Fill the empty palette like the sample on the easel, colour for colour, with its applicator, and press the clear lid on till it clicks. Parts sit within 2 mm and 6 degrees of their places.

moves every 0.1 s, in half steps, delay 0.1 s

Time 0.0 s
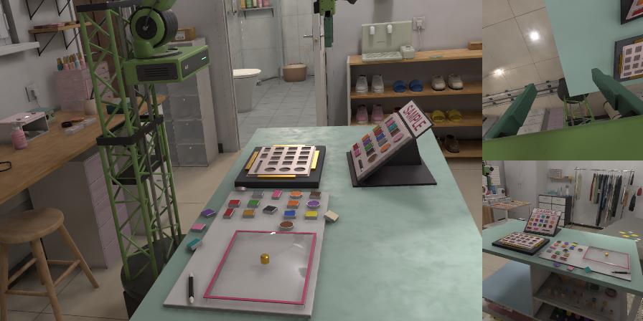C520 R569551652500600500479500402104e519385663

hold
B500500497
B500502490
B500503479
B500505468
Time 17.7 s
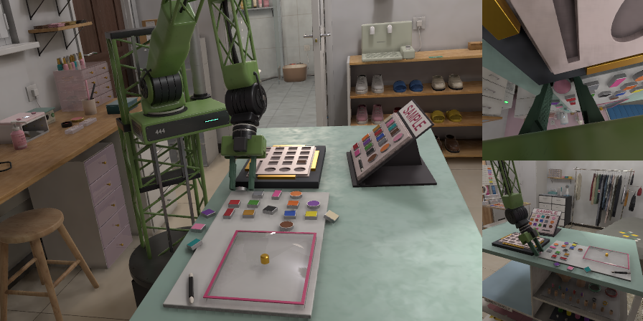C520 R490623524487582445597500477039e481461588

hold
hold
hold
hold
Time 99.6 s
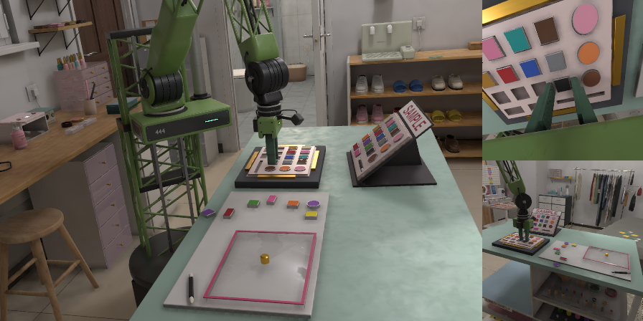C520 R513619557500600500478500403030e483451600

R479490421
R476496407500502500500
R474498401500504500500
R473500398500504500500
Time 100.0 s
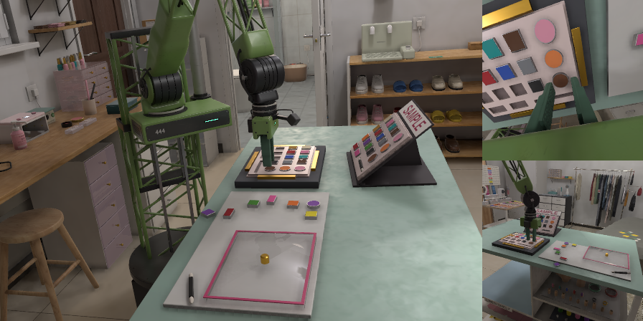C520 R509615542500600500476500403030e477453594

R473500398
R473500398500504500500
R474500403
R474504410498504499500
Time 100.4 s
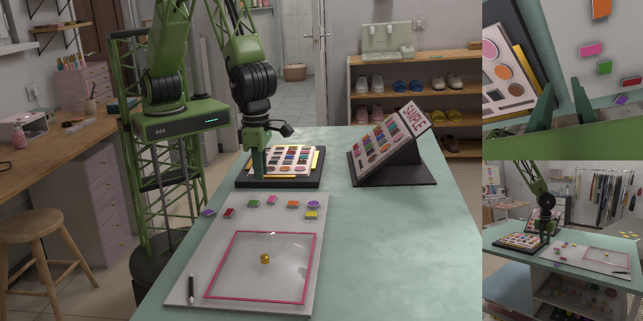C520 R502615519500600501474501404030e471460583

R479508427
R486514452
R495514474
hold
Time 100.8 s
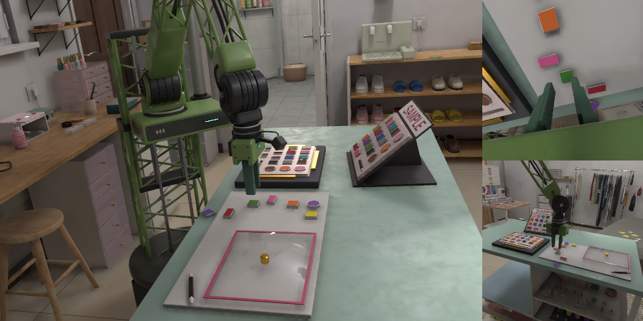C520 R498616503501600500472501404030e467467574

hold
hold
R500500500
R500502500501500502505
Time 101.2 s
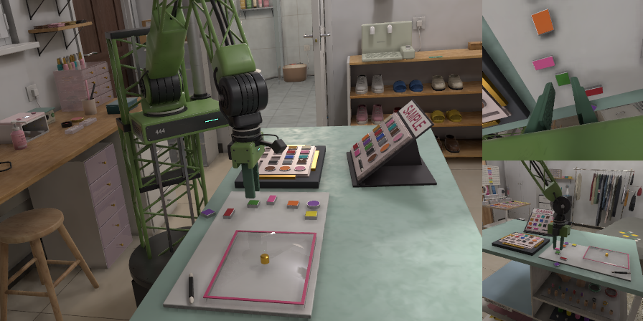C520 R498617502501600500472500404030e467468574

R500516500
R499530498
R498532499
R498522501
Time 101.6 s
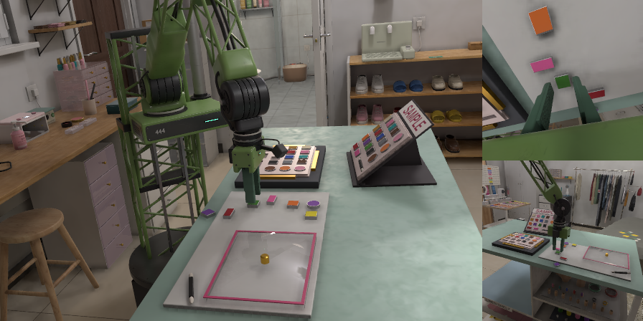C520 R498621502500600500472500404035e468470572

R500512500
hold
hold
hold
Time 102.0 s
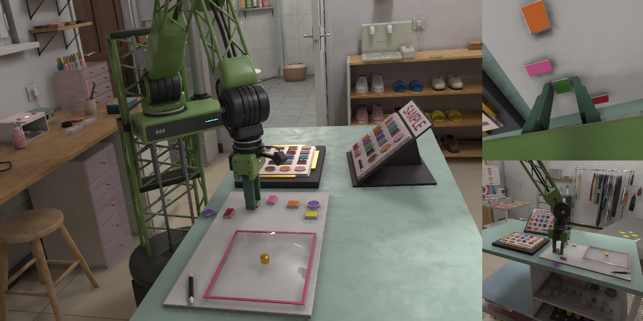C520 R497624502500600500472500404035e469472571

R500500500500500500465
hold
hold
hold
hold
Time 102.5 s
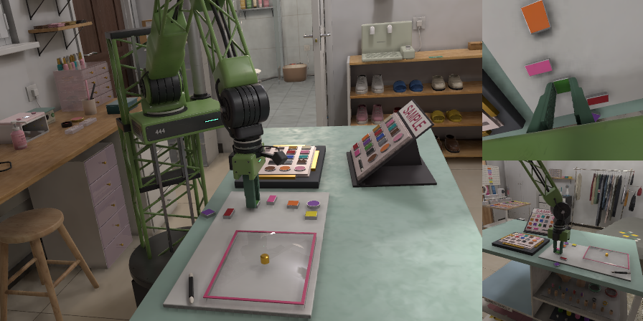C520 R497624502500600500472500404025e469472571

hold
R500492500
R500478500
R504466515
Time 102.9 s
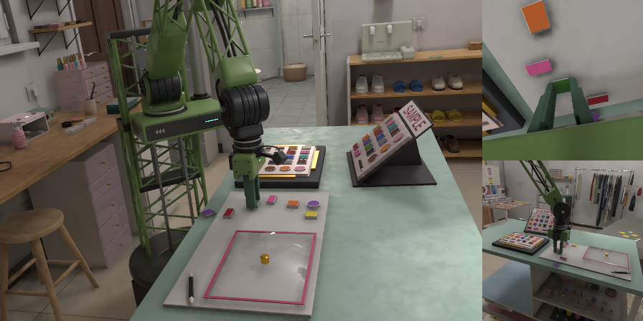C520 R497623502500600500472500404025e469472571

R512460540
R519462567500498500500
R523476589
R526492599500498500500
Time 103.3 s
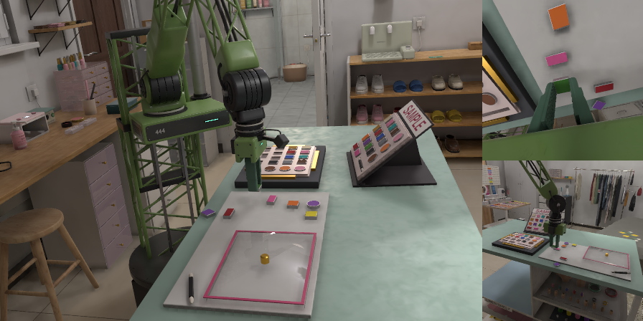C520 R500615510500600500473500404025e469464578

R525498603
R527498602502496499500
R527498601
R527500601
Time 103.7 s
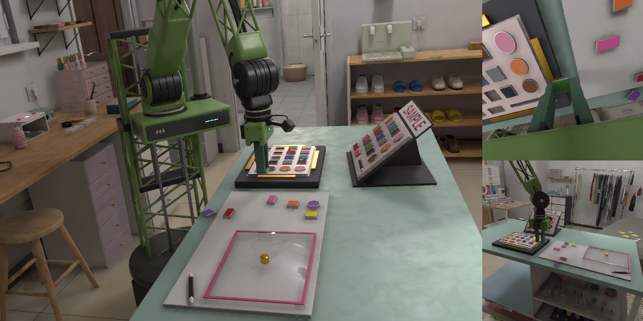C520 R506614532500600499474499403025e474455590

R527500602500498500500
R526500599500496500500
R524502591
R519506574502498499500
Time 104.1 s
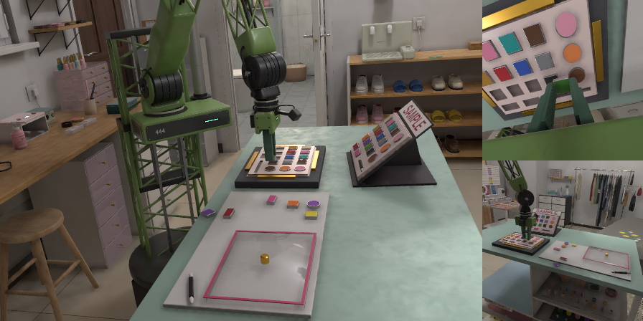C520 R512614555500600499476499403025e481450601

R512512551
R505512526
hold
hold
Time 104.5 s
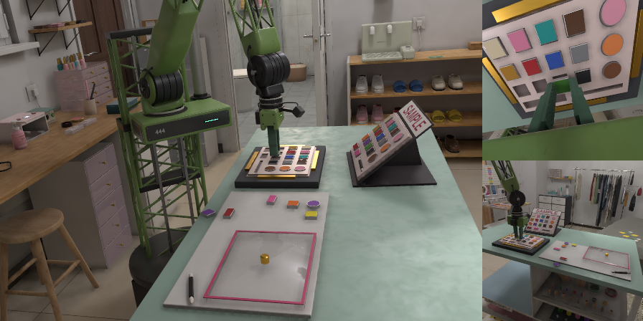C520 R515616566500600500477500403025e485448606

hold
hold
R500508500501498502500
R500516500
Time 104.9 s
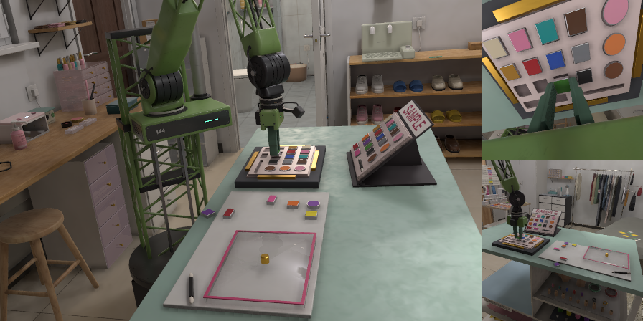C520 R515616566500600500477500403025e485448606

R502516499
R500508500
R500508500
R500510500
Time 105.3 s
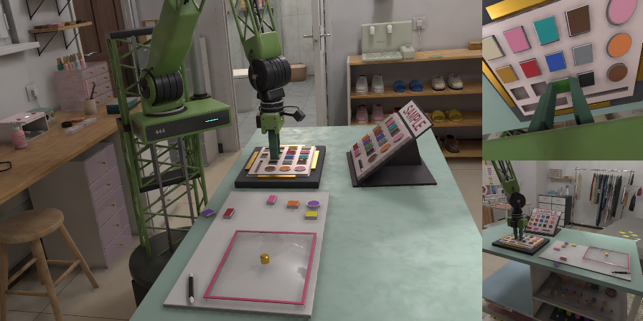C520 R515619567499600500478500402025e486450604

hold
hold
hold
R502502499500500500510
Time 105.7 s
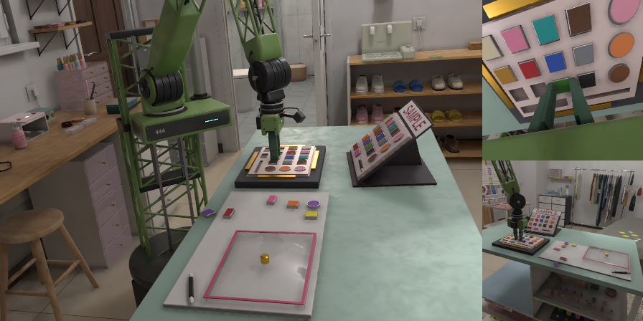C520 R515620567499600500478500402025e487451604

R502502499500500500505
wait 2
R500502500
R500492500
R496480495
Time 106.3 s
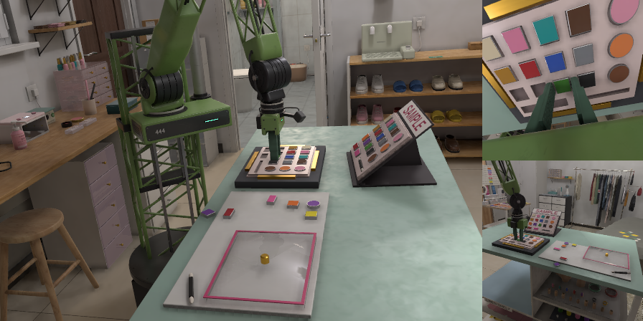C520 R515620567500600500478500402030e487451604

R481476470500506500500
R463482442500514500500
R449492423500520500500
R442496415500522500500
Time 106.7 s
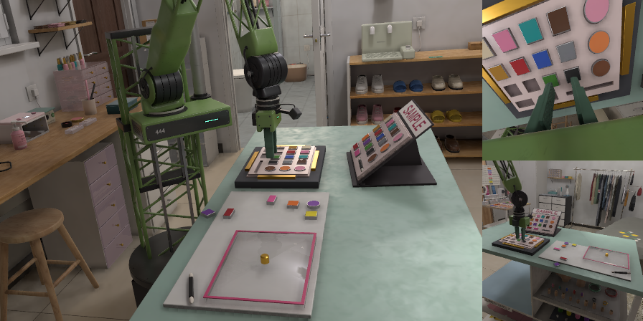C520 R511616560500600500473500404030e481449603

R439500411500522500500
R439500409500522500500
R441500411500522500500
R441500411498522501500
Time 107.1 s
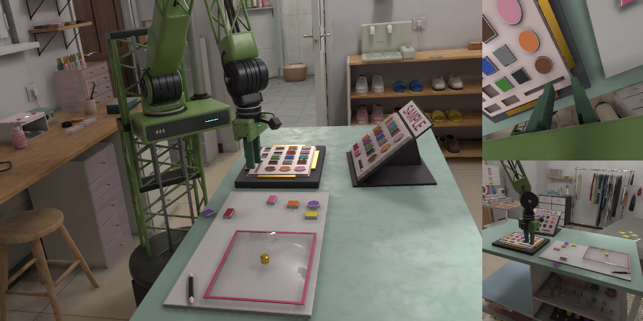C520 R498615541500600501457500410030e470452592

R441500411498522501500
R439500411500522500500
R439502409500522500500
R441502411498522501500
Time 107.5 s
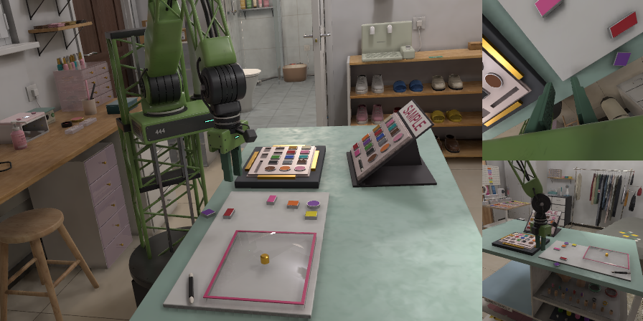C520 R484615521500600501443501418030e460457582

R445504418498522501500
R452510426498518501500
R466520447498514501500
R482524472500510500500
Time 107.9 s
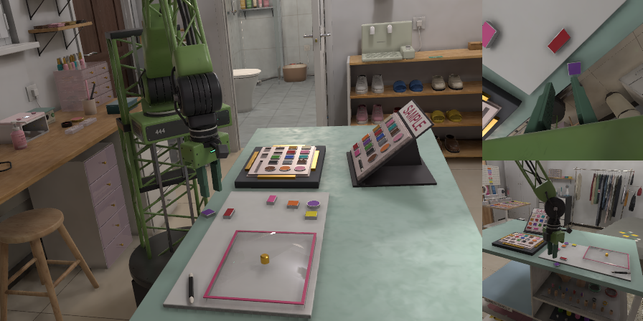C520 R472616503500600500430500428030e452463573

R493516490
hold
R501498502498500501500
hold
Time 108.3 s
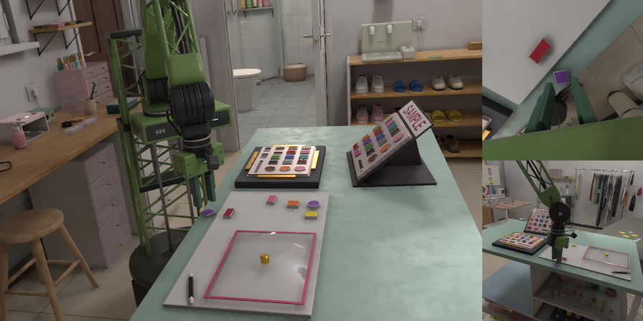C520 R469619499500600501427500431030e450466569

hold
R499516502500506500505
R497532505500512500500
R497532503
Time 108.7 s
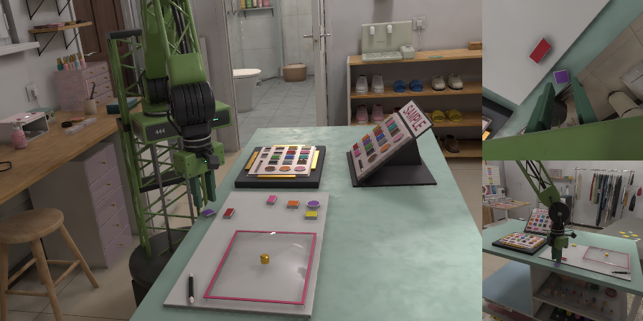C520 R469620500500600500426500433030e450467569

R499522502500504500500
R500510500
hold
hold
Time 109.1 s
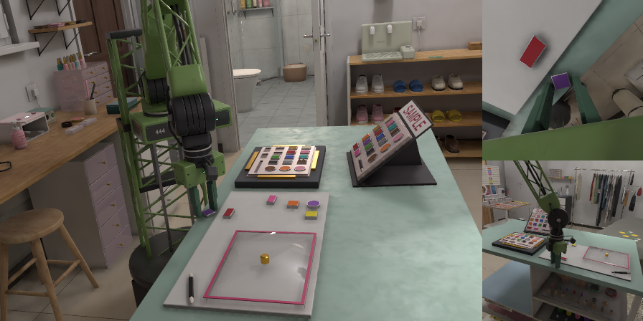C520 R469626500500600500423500436035e451470567

R500500500
R500502500500500500465
R500500500
hold
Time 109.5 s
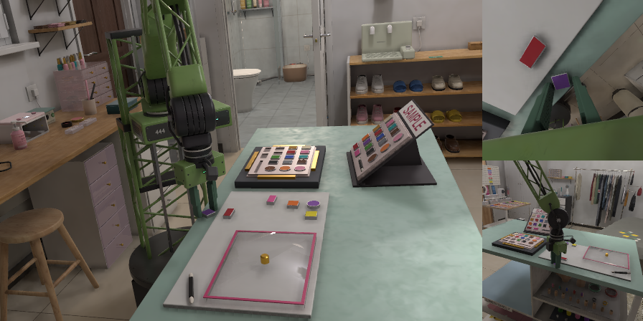C520 R469626500500600500423500436033e451470567

hold
hold
hold
R500498500
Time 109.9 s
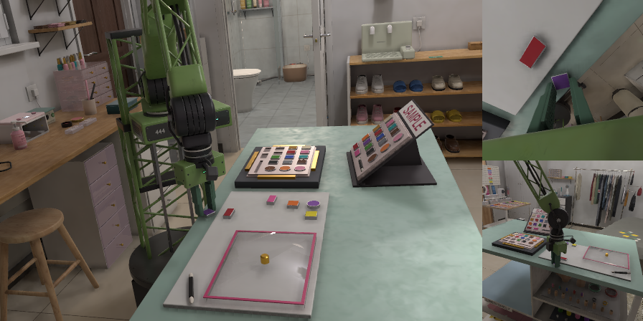C520 R469626500500600500423500436025e451470567

R500486500
R503470503500498500500
R512456521500492500500
R525450543500486500500
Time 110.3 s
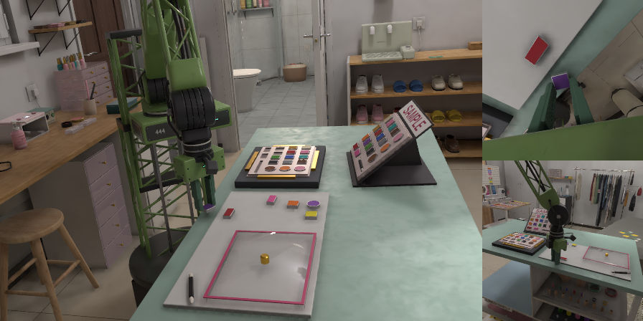C520 R470621501500600500424500435025e451467568

R540460568500482500500
R548478582500480500500
R552494589502480499500
R553498591502478499500
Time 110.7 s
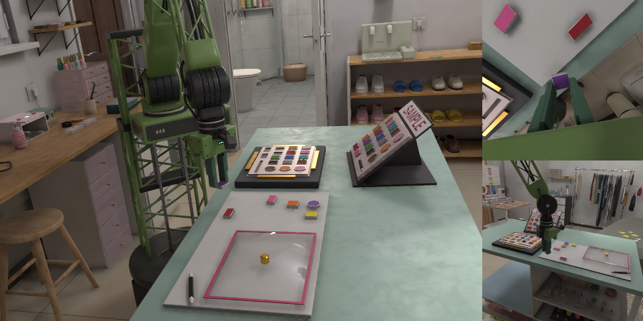C520 R479614516500600499434499425025e455458579

R555498590500478500500
R555498592500480500500
R553500591502480499500
R553500591502478499500
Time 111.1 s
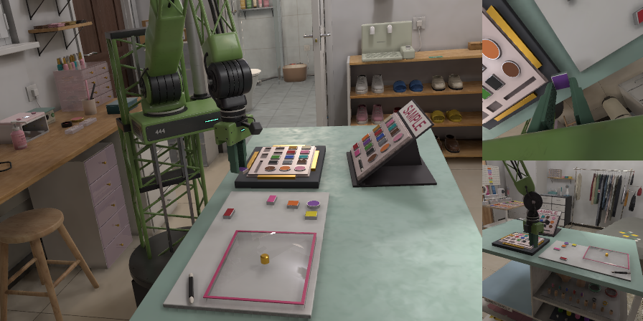C520 R491614536500600499447499415025e464452589

R553500591502478499500
R553498591500480500500
R553500591500480500500
R553502591502478499500
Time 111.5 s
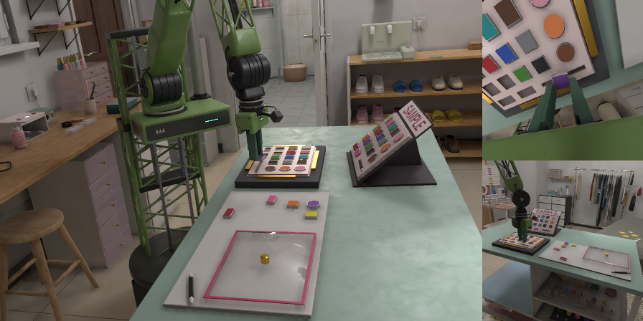C520 R501614554500600499459499409025e474448599

R551502583502480499500
R545502577502482499500
R532508555500486500500
R520514532500492500500
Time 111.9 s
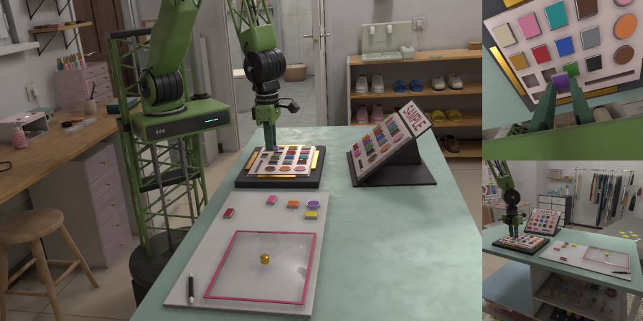C520 R513614574500600500475500403025e483445609

R508510514502496499500
hold
R500498500
hold
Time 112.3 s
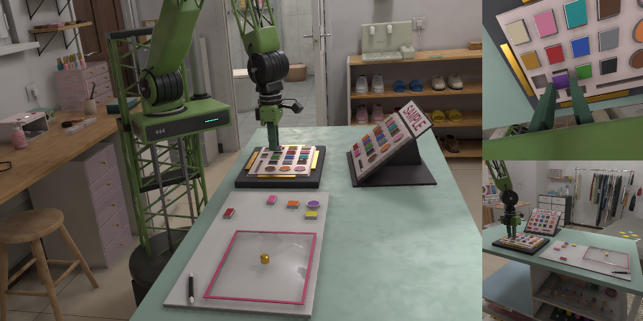C520 R515616577500600500478500402025e487446611

hold
hold
R498508501
R498514501498500501500
R498514499
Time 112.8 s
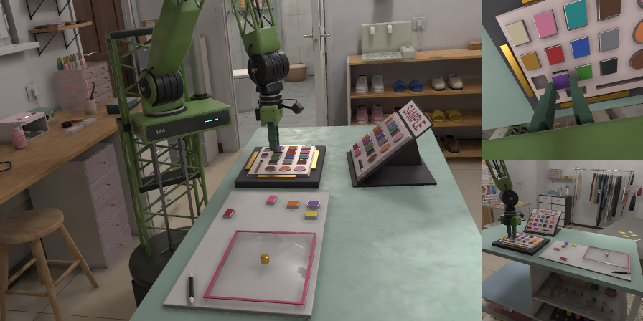C520 R515617577500600500478500402025e487446610

R498510501
R500508500
R500508500
hold
